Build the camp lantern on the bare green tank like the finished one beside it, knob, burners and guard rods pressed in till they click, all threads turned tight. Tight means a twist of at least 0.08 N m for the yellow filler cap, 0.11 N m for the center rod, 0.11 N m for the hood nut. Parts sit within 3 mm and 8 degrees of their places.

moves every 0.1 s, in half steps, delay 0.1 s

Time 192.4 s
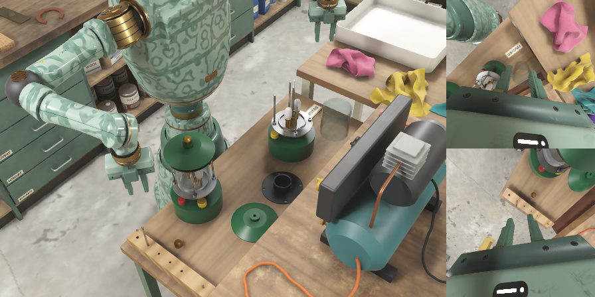C547 R430739438501600501598499519029e368677474 L568728587500600500600500501035e565669659

R488610491
R496594498
R498568501
R498546501
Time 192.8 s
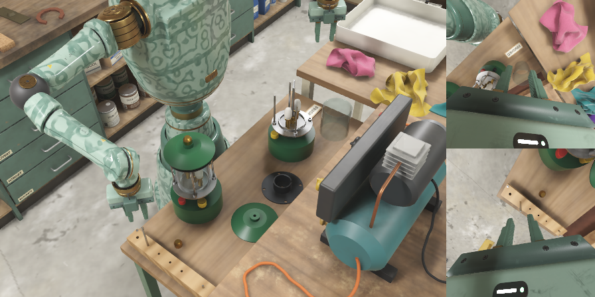C547 R427762435500600501598500519029e372678471 L568728587500600500600500501035e565669659

R498522501
hold
R498500501
hold
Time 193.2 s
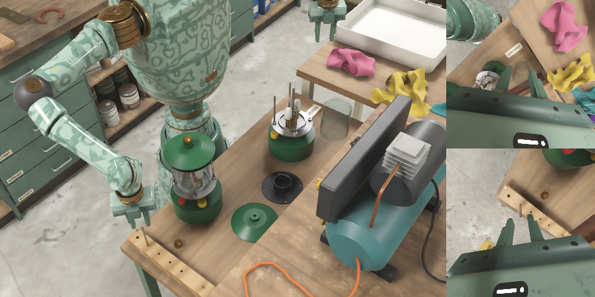C547 R427768435500600501598500519029e374678469 L568728587500600500600500501035e565669659

hold
R500520500
R498540501
R500546503
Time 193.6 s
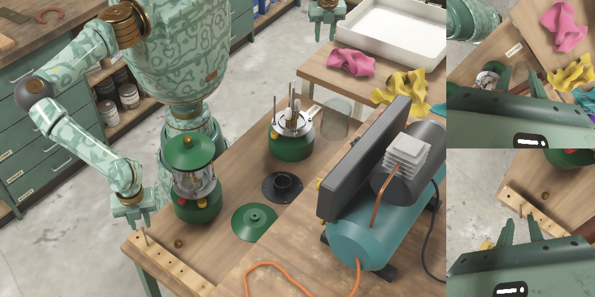C547 R427771435500600500598500519029e374678469 L568728587500600500600500501035e565669659

R500538500
R500522500
hold
hold
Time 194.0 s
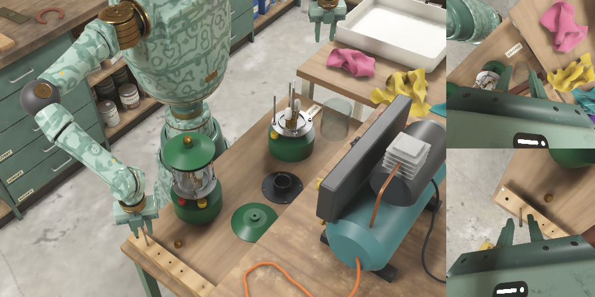C547 R427777435500600501598500519029e378679467 L568728587500600500600500501035e565669659

R498500501500500500472
hold
hold
hold
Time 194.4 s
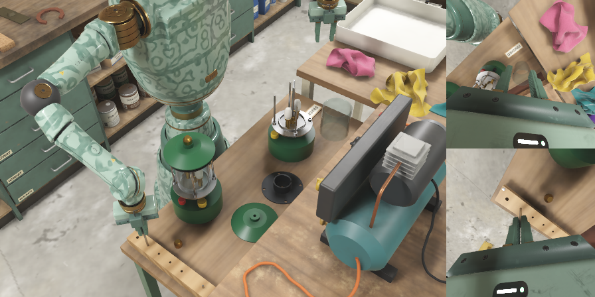C547 R427778435500600501598500519005e378679467 L568728587500600500600500501035e565669659

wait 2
R500474500
R500444500
R501410502
R505388504
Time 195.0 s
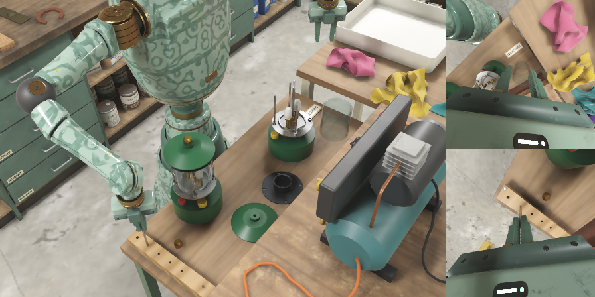C547 R427770435500600500598500519005e376678468 L568728587500600500600500501035e565669659

R520378510
R540380517
R569398528
R593420537
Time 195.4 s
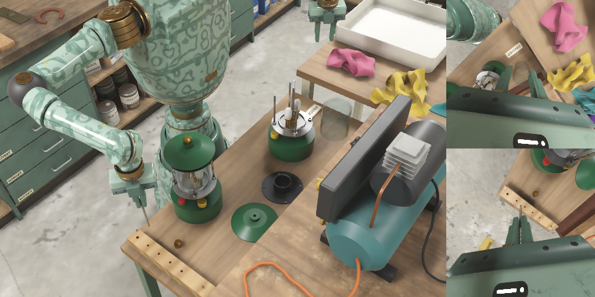C547 R435743438500600500598500519005e371676471 L568728587500600500600500501035e565669659

R611444544
R618462546
R620472549
R620474549e605476463
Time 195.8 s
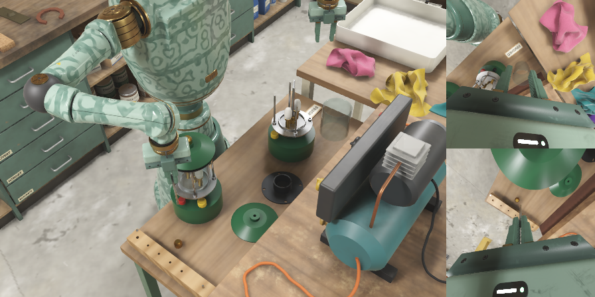C547 R456734446500600500598500519005e383673464 L568728587500600500600500501035e565669659

R618474553e604474472
R616474557
R613474563
R611472567
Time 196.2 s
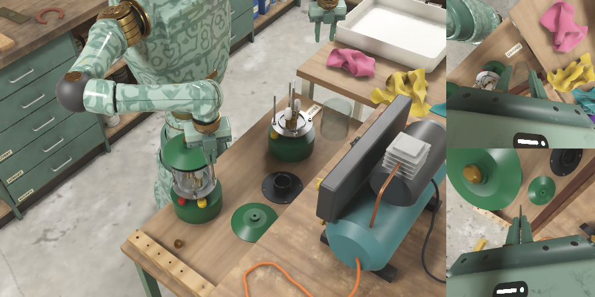C547 R483728459500600500598500519005e412667457 L568729587500600500600500501035e565669659

R607472572
R605472576
R600474580
R597472585
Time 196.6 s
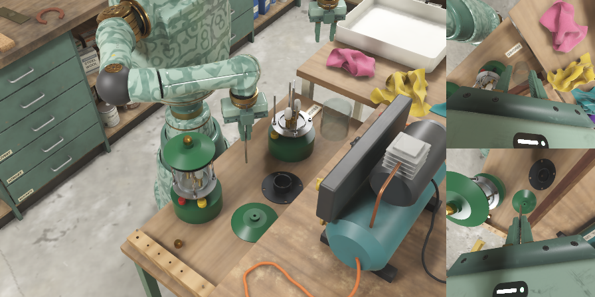C547 R503723473500600500598500518005e430665458 L568728587500600500600500501035e565669659

R592472588
R590472592
R585474596
R580474600
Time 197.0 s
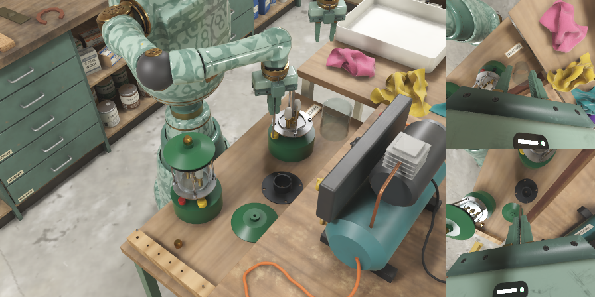C547 R523718492500600500598500518005e452662466 L568728587500600500600500501035e565669659

R576472603
R574472604
R572478606500498500500
R572486606
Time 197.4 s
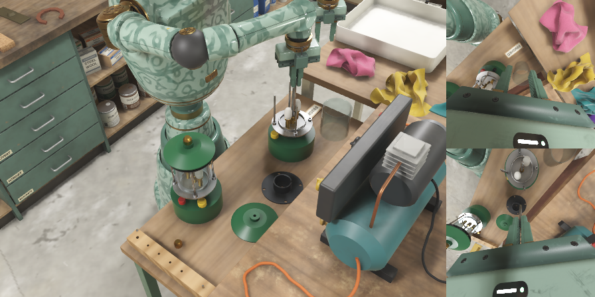C547 R539713513500600500598500519005e471658481 L568728587500600500600500501035e565669659

R570516600502500499500
R561550587e561544587
R542588559
R523610530
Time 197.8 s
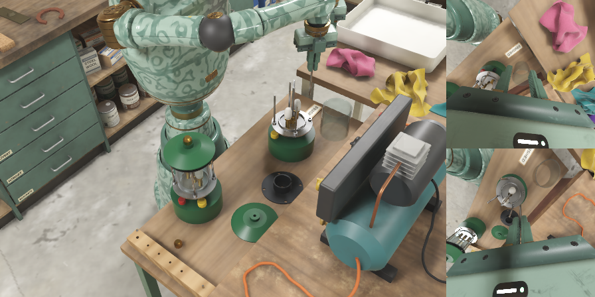C547 R552718533499600500598501519005e486661502 L568729587500600500600500501035e565668659

R509610508
R502596499
R500570497
R499546498
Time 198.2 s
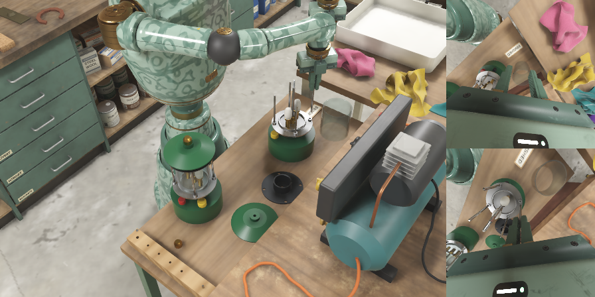C547 R554740536499600500598500519005e489675506 L568729587500600500600500501035e565669659

R499522498
hold
hold
hold
hold
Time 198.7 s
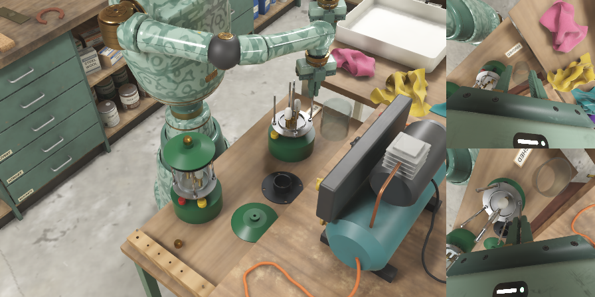C547 R554744536500600500598500519005e489679506 L568729587500600500600500501035e565668659

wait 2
R498500501
R498500507
R496502511
R496506508
R497510502
R500512500
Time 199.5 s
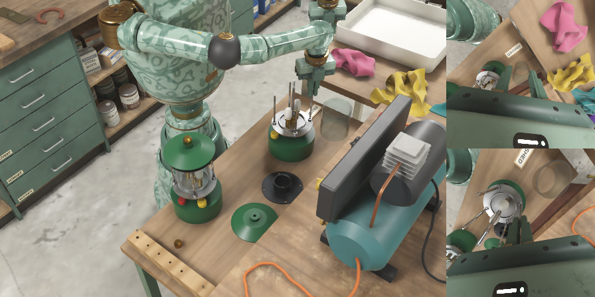C547 R554745537500600500598500519005e489679507 L568729587500600500600500501035e565669659

R500510500
R498510501
R497510500
R499510498
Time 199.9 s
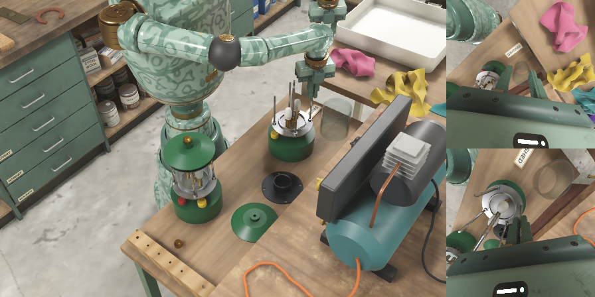C547 R554748537500600500598500519005e489681507 L568729587500600500600500501035e565668659

R500512500
R500518500
R500520500
R499520498
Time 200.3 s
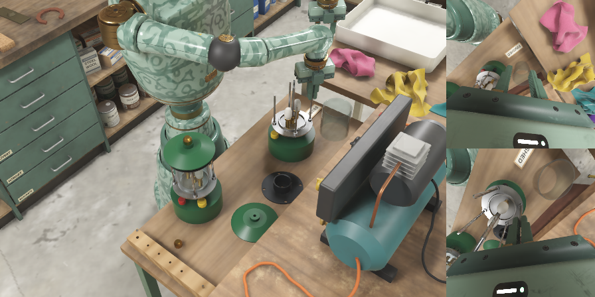C547 R554748537500600500598500519005e489681507 L568728587500600500600500501035e565668659

hold
hold
R499510498
R499502498
R499500498
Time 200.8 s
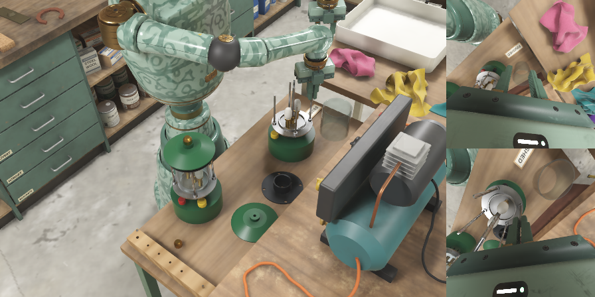C547 R554748537500600500598500519005e489681507 L568729587500600500600500501035e565669659

R499500498500500500511
hold
hold
hold
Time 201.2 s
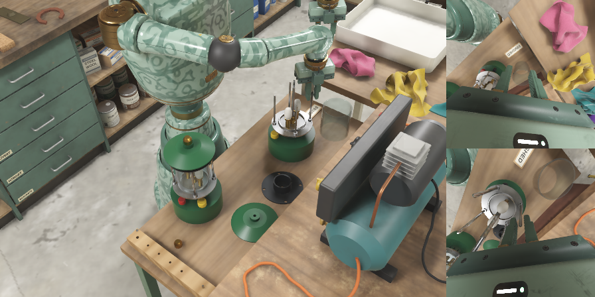C547 R554748537500600500598500519016e489681507 L568728587500600500600500501035e565669659

R500494503
R498472501
R498444497 L500502497500498500510
R490418477e487454470 L504514482500492500500
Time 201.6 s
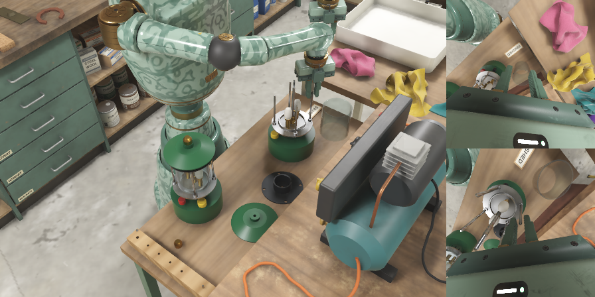C547 R554745537500600500598500519016e489680507 L568729587500600500600500502035e565669659

R478412451500500500506e481450452 L509528463500484500526
R464446417e462466426 L517548437500472500500
R451490389500500500503e446492408 L523564417500462500524
R441524379 L526572405500458500500
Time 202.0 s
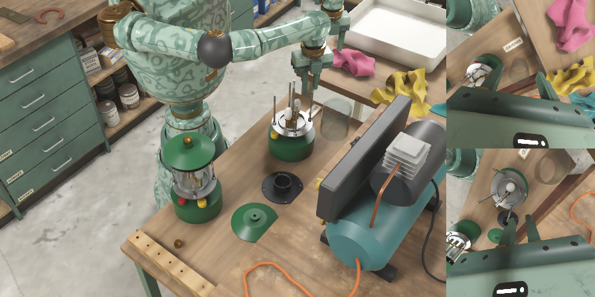C547 R547732521501600500598499519025e481671491 L572738575500600501598500520091e569671646

R433540385498500501503 L528576404499456498519
R426550398 L525584413499458498500
R418558409498500501503 L520592430499464498500
R412566421 L513592455496478498500
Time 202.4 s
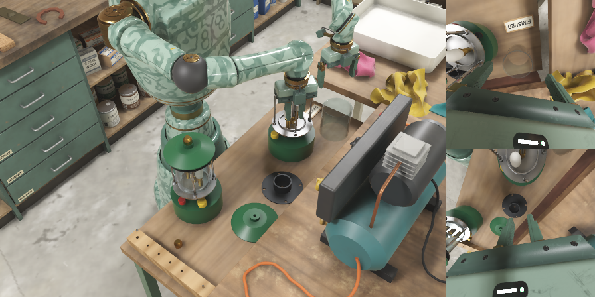C547 R534740502501600500598500519030e470674478 L576753558499600501589500545110e571676630

R407572433501500502503 L508582474
R404576442 L503562490499498498500
R407578447 L500540497
R425582457498502501500 L500520500
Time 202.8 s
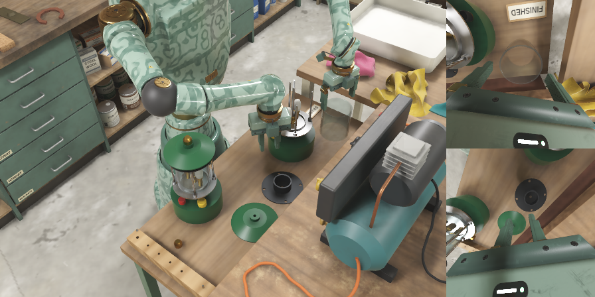C547 R515756488500600500598500519034e451681465 L578769554500600501586500551110e570686620

R446582468
R471568485
R488548494
R497524500
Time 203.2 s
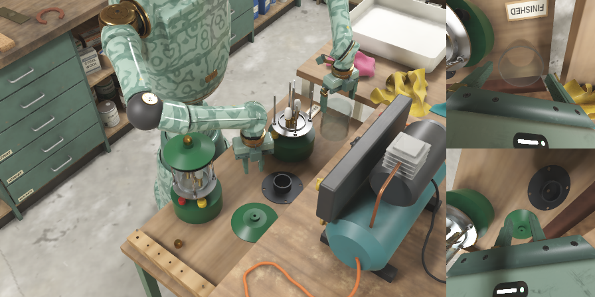C547 R505771482500600500598500519034e441689462 L578771553500600500586500551110e570688620

hold
hold
hold
L500518500
L501534502
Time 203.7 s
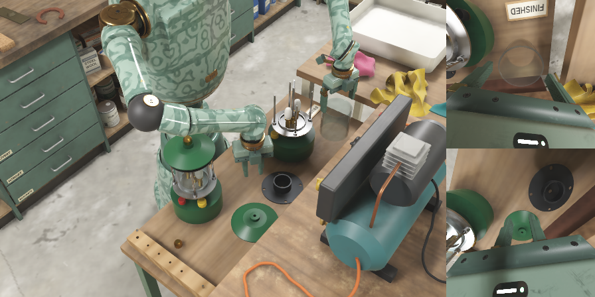C547 R505773482500600500598500519034e441690463 L578771553500600500586500551110e570688620

L501538502
L500530500
L500518500
hold
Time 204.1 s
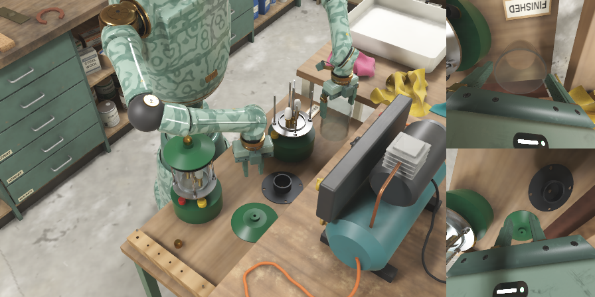C547 R505773482500600500598500519034e441690463 L578778553500600500586500551110e569692618

hold
L500498500500500500486
hold
hold
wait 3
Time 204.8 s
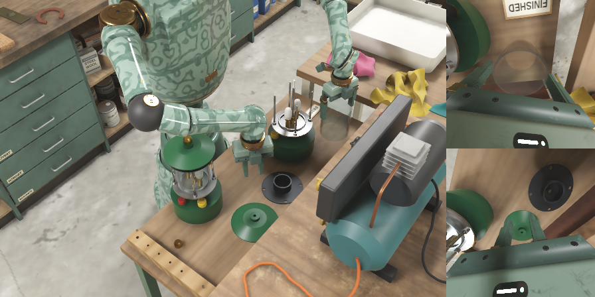C547 R505773482500600500598500519034e441690463 L578779553500600501586500551110e569692618

hold
L498498501500500500494
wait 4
L500476500
L500450500
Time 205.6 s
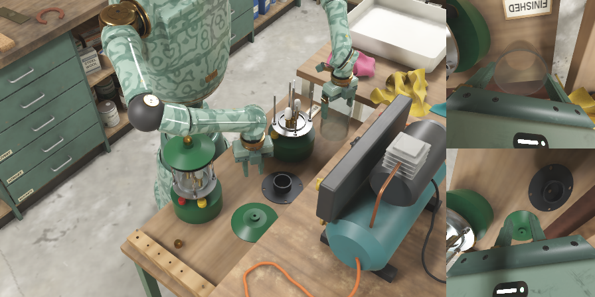C547 R505773482500600500598500519034e441690463 L578779554500600501586500551100e569692618

L500416500
L498392501e512436519
L498378501e509428518
L498374501e505428516
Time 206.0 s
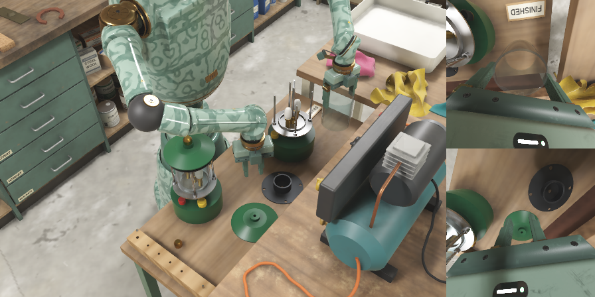C547 R505773482500600500598500519034e441690463 L578763553500600500586500551100e571684621

L497372500
L496374501
L490374497
L480376493
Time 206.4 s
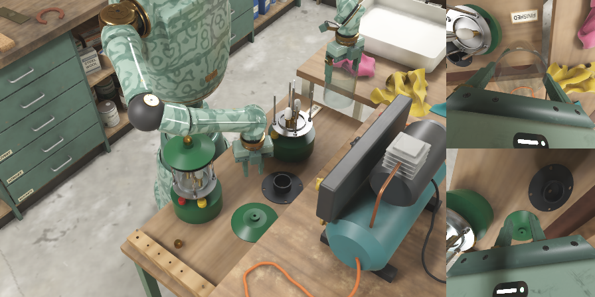C547 R505773482500600500598500519034e441690463 L578737554500600501586500551100e571669625

L460384483
L438394474
L419412466
L404430460498500501500
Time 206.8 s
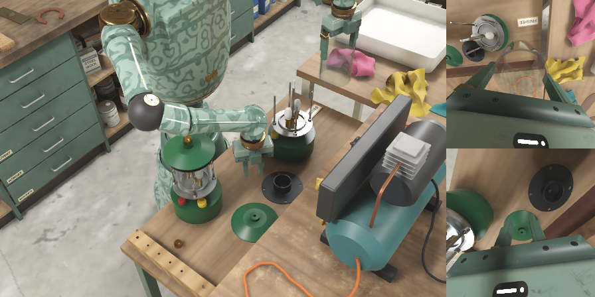C547 R505773482500600500598500519034e442690463 L571714551500600501586499551100e569656623

L396444456
L395454457
L403468461
L419482469
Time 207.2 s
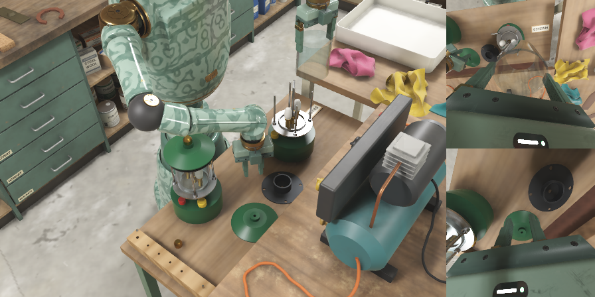C547 R505773482500600500598500519034e442690463 L550702542500600500586500552100e564645613

L450502480
L478518491
L493518498
hold
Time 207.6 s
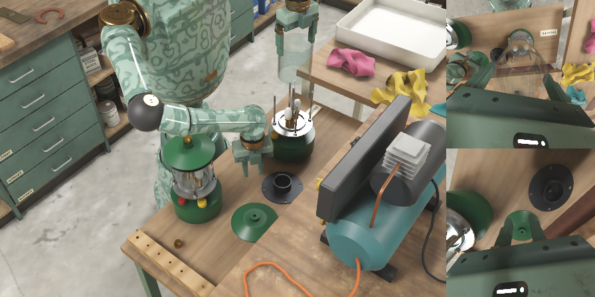C547 R505773482500600500598500519034e442690463 L539702537500600500586500551100e561642606

hold
hold
hold
hold
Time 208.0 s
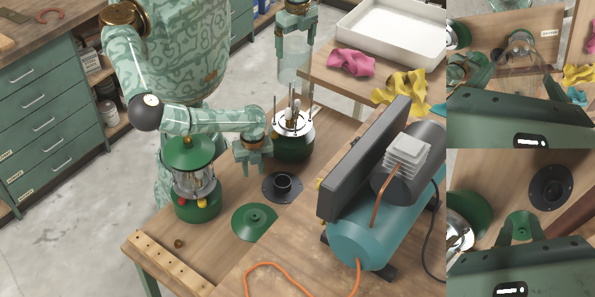C547 R505773482500600500598500519034e441690463 L538703537500600500586500551100e561643606

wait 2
L501500502
L504504502
L502522503
L501544502
L500560500
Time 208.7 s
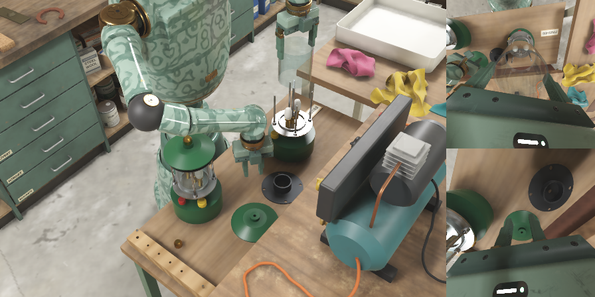C547 R505773482500600500598500519034e441690463 L539705537500600500586500551100e562644606

L498568501
L498572501
L500572503
L498572501
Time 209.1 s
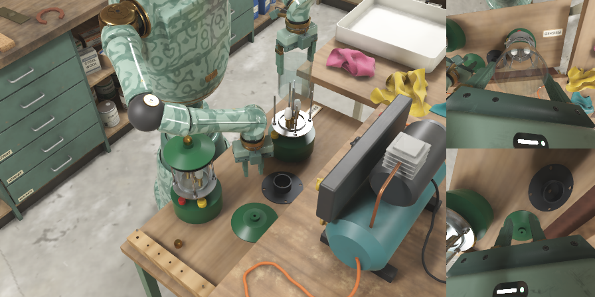C547 R505773482500600500598500519034e441690463 L539719537500600500586500551100e564652604

L500572500
L500572500
L500568503
L498556501
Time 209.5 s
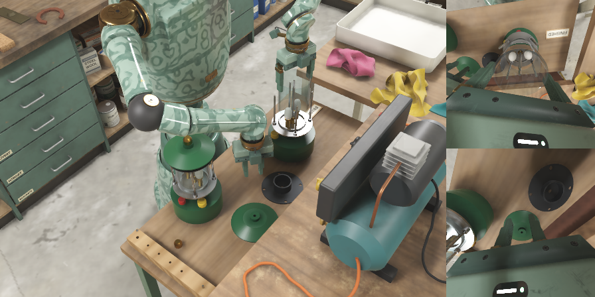C547 R505773482500600500598500519034e441690463 L539735537500600500586500551100e566662602

L498540501
L498520501
hold
hold
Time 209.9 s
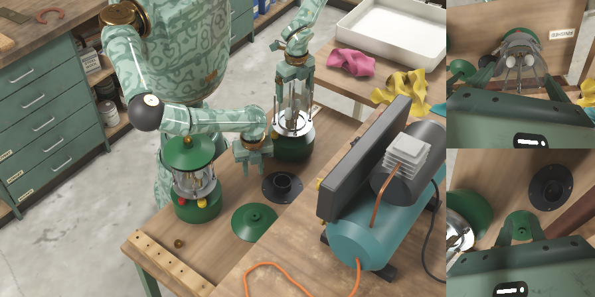C547 R505773482500600500598500519034e441690463 L539745537500600500586500551100e566668601

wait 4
L500498500
L498500501
L498504501
L498508501
